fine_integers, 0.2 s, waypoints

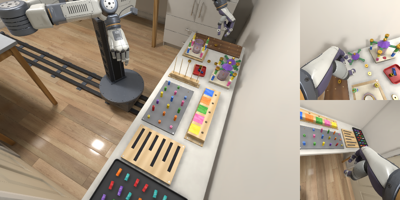R 485 -193 1010, 0 0 -100, 97 -26 0, 17, tips 15 24 125, 15 69 126, 6 43 74, -10 40 66, -22 39 60. L 585 434 973, 18 -29 -94, -84 -54 0, 13, tips 15 -28 124, 15 -67 126, 6 -44 74, -10 -40 66, -21 -39 60. Base. Camera 1014 -471 1517, -44 38 -81, 61 79 4
48526,-19323,100991,-24910,-19136,-63,1746,1522,2393,12474,1518,6928,12555,646,4350,7434,-960,4047,6581,-2171,3925,5977,58466,43430,97256,25794,-14127,4496,1275,1480,-2768,12415,1491,-6701,12557,616,-4384,7376,-965,-4041,6631,-2091,-3906,5976,0,0,0

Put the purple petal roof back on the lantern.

48515,-19345,100983,-24893,-19129,-68,1771,1526,2402,12475,1510,6894,12553,633,4321,7390,-962,4058,6583,-2149,3906,5911,63650,44892,95764,26716,-14504,2677,1269,1490,-2808,12424,1517,-6667,12559,603,-4399,7403,-967,-4041,6629,-2066,-3908,5992,5,6,-1
